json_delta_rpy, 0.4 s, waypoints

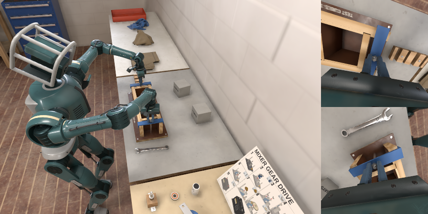R 489 55 138, 0 0 -100, -100 4 0, 16. L 421 456 138, 0 1 -100, -21 98 1, 16. Base. Camera 499 -832 1065, 4 73 -68, 100 -5 1

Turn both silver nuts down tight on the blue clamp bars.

{"right": {"position": {"x": -1.9, "y": 0.1, "z": 0.0}, "rotation": {"roll": 0.0, "pitch": 0.0, "yaw": 0.5}, "grip": 0.25}, "left": {"position": {"x": -1.4, "y": -1.8, "z": 0.1}, "grip": 0.25}, "base": {"forward": -0.1, "left": -0.1, "turn_left": 0.0}}
